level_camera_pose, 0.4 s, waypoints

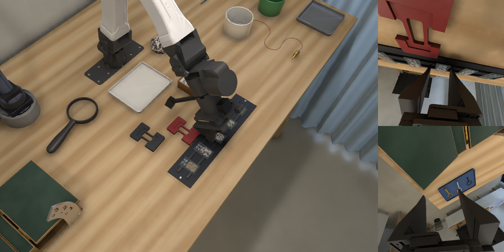R -325 671 62, 33 94 -3, 76 -25 60, 75. L 112 772 471, 48 80 -36, 60 1 80, 43. Camera 789, 5 84 54, 100 -6 0
R419668266533594497576475560075 L528693368548580464560501580043

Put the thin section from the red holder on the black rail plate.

L528690368548580464560500580043
